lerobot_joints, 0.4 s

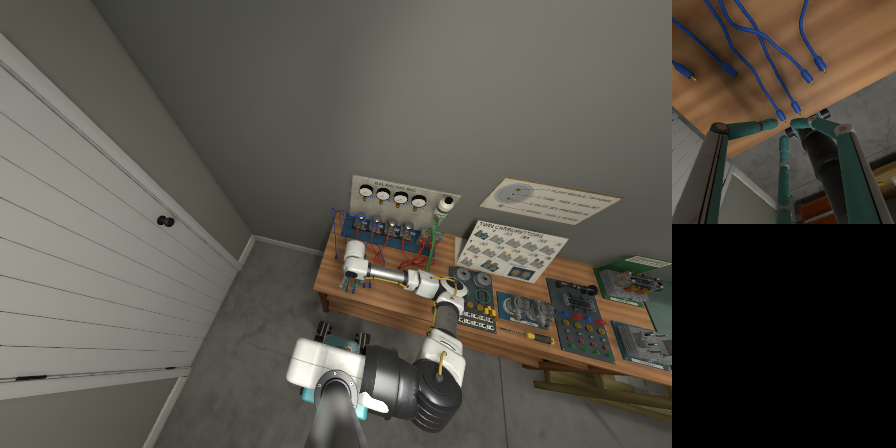R joints 57 24 -87 119 68 -94 -116, 351 32 79, -17 0 -99, -85 -50 15, 22, tips 0 -18 199, 15 9 199, -15 9 200. Torso joints 534. Base. Camera 40 12 1183, 49 13 -86, 25 -97 0
{"j1.pos": 56.7, "j2.pos": 23.7, "j3.pos": -87.3, "j4.pos": 119.2, "j5.pos": 67.9, "j6.pos": -94.5, "j7.pos": -115.9, "grip.pos": 13, "thumb_x.pos": 0.0, "thumb_y.pos": -17.5, "thumb_z.pos": 199.4, "index_x.pos": 15.0, "index_y.pos": 9.0, "index_z.pos": 199.3, "middle_x.pos": -15.4, "middle_y.pos": 9.0, "middle_z.pos": 199.7, "t1.pos": 533.9, "forward.pos": 0.0, "left.pos": 0.0, "turn_left.pos": 0.0}

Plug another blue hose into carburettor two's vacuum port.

{"j1.pos": 54.6, "j2.pos": 22.1, "j3.pos": -90.8, "j4.pos": 113.8, "j5.pos": 60.5, "j6.pos": -90.2, "j7.pos": -118.1, "grip.pos": 13, "thumb_x.pos": 0.0, "thumb_y.pos": -17.4, "thumb_z.pos": 199.3, "index_x.pos": 15.0, "index_y.pos": 8.9, "index_z.pos": 199.3, "middle_x.pos": -15.6, "middle_y.pos": 9.6, "middle_z.pos": 199.5, "t1.pos": 533.8, "forward.pos": 0.0, "left.pos": 0.0, "turn_left.pos": 0.0}
